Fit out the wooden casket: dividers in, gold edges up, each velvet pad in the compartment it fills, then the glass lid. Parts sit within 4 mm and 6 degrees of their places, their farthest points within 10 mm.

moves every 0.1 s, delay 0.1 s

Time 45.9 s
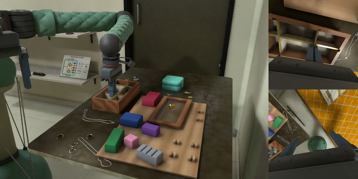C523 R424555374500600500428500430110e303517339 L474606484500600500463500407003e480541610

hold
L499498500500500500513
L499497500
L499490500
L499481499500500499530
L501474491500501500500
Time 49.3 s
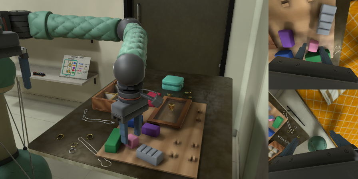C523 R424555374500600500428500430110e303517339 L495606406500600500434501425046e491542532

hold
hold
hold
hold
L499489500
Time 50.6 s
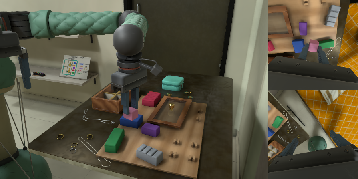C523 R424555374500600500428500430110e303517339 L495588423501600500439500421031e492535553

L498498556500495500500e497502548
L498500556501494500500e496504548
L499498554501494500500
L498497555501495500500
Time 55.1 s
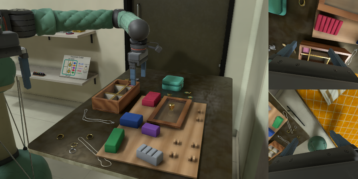C523 R424555373500600500428500430110e303517339 L504594497499600500462500408109e474538622

L527504466e521502458
L521509473e516503466
L514513482
L507512491
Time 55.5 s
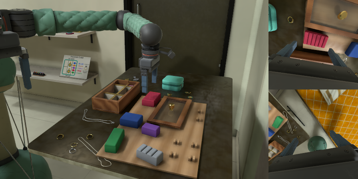C523 R424555374500600500428500430110e303516339 L515598483500600500461500408109e482539606

L501508497
L499503500
hold
L499498500500501500500
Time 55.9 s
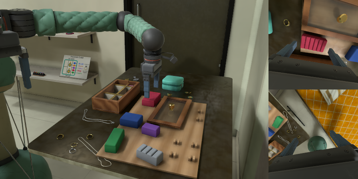C523 R424555374500600500428500430110e303516339 L516601483500600500461500408109e482540605

hold
hold
L499504500
L499511500
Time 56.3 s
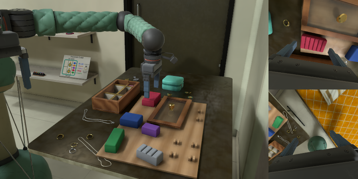C523 R424555374500600500428500430110e303516339 L516601482500600500460500408109e482540605

L499512500
L499510500
L499505500
hold
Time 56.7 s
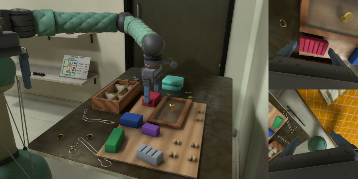C523 R424555374500600500428500430110e303516339 L516606482500600500460500408109e482542604

hold
L498498500500500500477
hold
L499498500
hold
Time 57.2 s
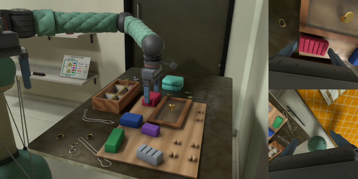C523 R424555374500600500428500430110e303516339 L516607482500600500460500408095e482542604

hold
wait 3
L499489500
L498480500
L495468502
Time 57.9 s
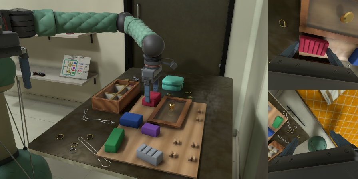C523 R424555374500600500428500430110e303516339 L516604482500600500460500408095e482541604

L489461504
L476464508500499500500e498490506
L463473512
L454484517500499500500
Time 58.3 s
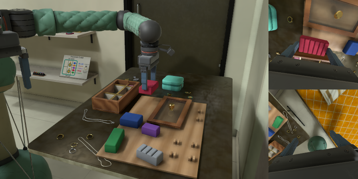C523 R424555374500600500428500430110e303516339 L511592484500600500461500408095e481538607

L450493518500499500500
L448499518
L449502517500499501500
L455505515
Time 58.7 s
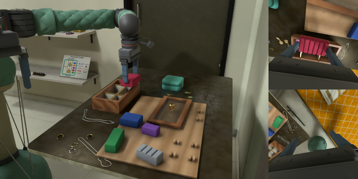C523 R424555374500600500428500430110e303516339 L491588492501600500462500407095e477537617

L463508513
L478510507
L490509503
L497505501
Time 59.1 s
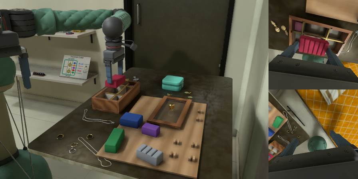C523 R424555374500600500428500430110e303516339 L476592497500600500463500407095e473538623

hold
hold
hold
hold
L499500500
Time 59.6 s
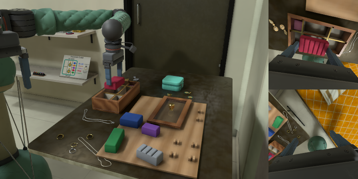C523 R424555374500600500428500430110e303516339 L476593497500600500463500407095e473538624

L499502500
L499503500
L499504500
L499504500
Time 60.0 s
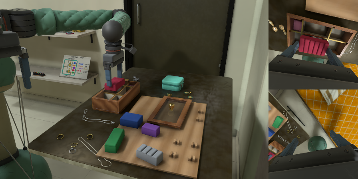C523 R424555374500600500428500430110e303516339 L476595497500600500463500407095e473539624

L498503500
L498503500
L499503500
L499503500
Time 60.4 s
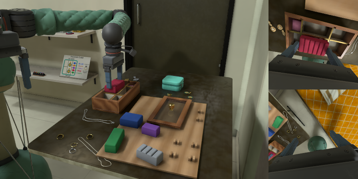C523 R424555374500600500428500430110e303516339 L476598497500600500463500407095e473539623

L499503500
L499504500
L499504500
L499503500
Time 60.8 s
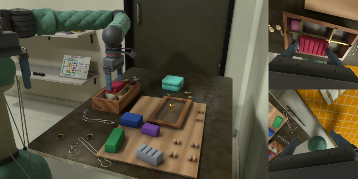C523 R424555374500600500428500430110e303516339 L476600497500600500463500407095e473540623

L499503500500500499508
L498503500
L498502500500500500510
L499500500500500500508
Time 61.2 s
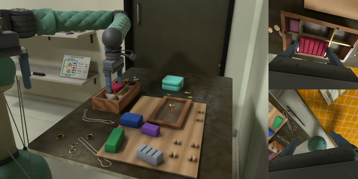C523 R424555374500600500428500430110e303516339 L476602497500600500463500407104e473540623

hold
hold
hold
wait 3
L500490498500500500460e505496492
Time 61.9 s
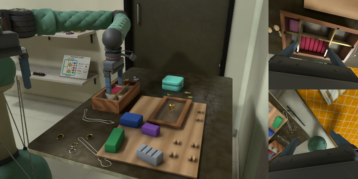C523 R424555374500600500428500430110e303516339 L476602497500600500463500407103e473540623

L501482493500500500460
L505478478500502500460
L509481464500503500474
L513488454500503500500
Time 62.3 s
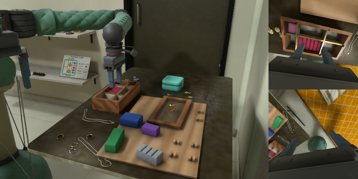C523 R424555374500600500428500430110e303517339 L478596491500600500461500408051e476539619

L515493448500503500500
L515497448500504500500
L515498447500504499500e520503442
L514499449500504499500e517500443
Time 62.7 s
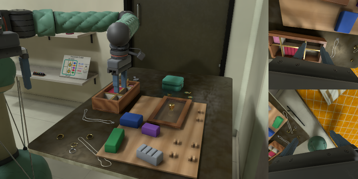C523 R424555374500600500428500430110e303517339 L485594469499600500456500410050e485539598

L514498448499504499500
L515498448499504499500
L515497447500503500500
L515499448500503500500
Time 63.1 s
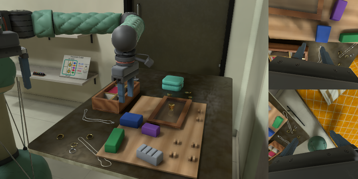C523 R424555374500600500428500430110e303517339 L491593446500600500451500413050e491539576

L515499448499504499500e504501443
L515498447499504499500e502501443
L515497447499504499500e500499439
L515500448500504499500
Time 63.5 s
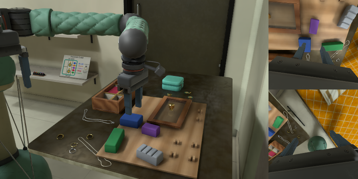C523 R424556374500600500428500430110e303516339 L499594421500600500446500416050e492539548

L516497447500504499500
L514500449500504499500
L514503450499504499500
L512508458499503500500e488506448
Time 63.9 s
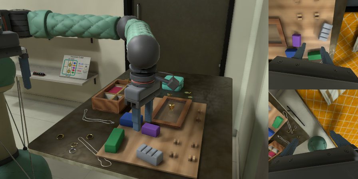C523 R424555373500600500428500430110e303516339 L504594402500600501442501419050e490539530

Re506503501 L510513466499502500500
L505513482e492509473
L501513495
L501502500
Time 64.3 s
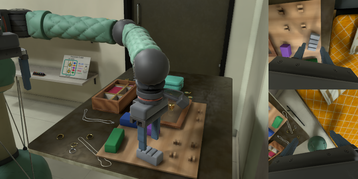C523 R424555373500600500428500430110e303515339 L508600389500600500440500420050e487541515

L499501501500500499500
hold
hold
hold
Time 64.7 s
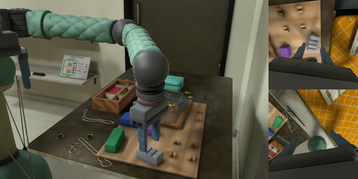C523 R424555373500600500428500430110e303516339 L508600389500600500440500420050e487542515

hold
L500498502
hold
L499499501
hold
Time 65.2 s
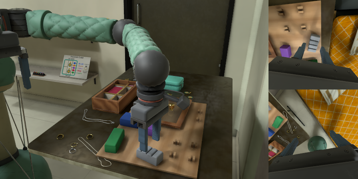C523 R424555374500600500428500430110e303516339 L508600390500600500440500420050e487542515

hold
hold
L499504501
L499510501
L499513500
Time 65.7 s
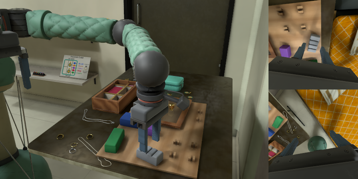C523 R424555374500600500428500430110e303516339 L508601390500600500440500420050e487542515

L499510500
L499504500
hold
L499498500500500500477
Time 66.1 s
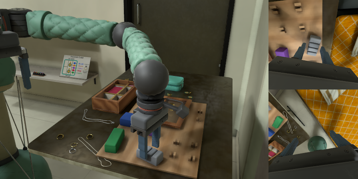C523 R424555374500600500428500430110e303516339 L508606390500600500440500420050e487545515

hold
hold
hold
L499498501
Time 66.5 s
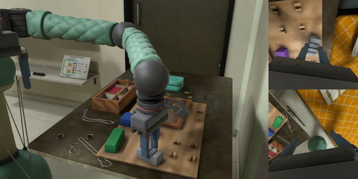C523 R424555373500600500428500430110e303516339 L508606390500600500440500420036e487545515

hold
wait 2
L499489500
L499479501
L497467506500502500500e500487497
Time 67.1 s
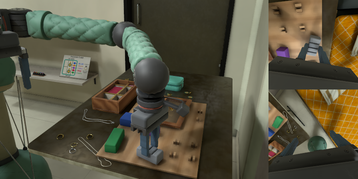C523 R424555373500600500428500430110e303516339 L508603390500600500440500420036e487543515

L495461513500505500500
L491465525500511500500
L486474535500516500500
L485486541500518500500
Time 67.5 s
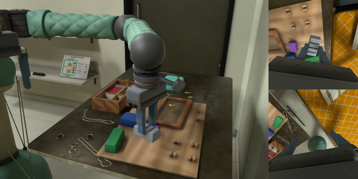C523 R424555374500600500428500430110e303516339 L506590397501600500431501427036e489538521

L485493543500520501500e506501536
L484499543501520501500e505501535
L484499542501519500500
L483499543501519500500
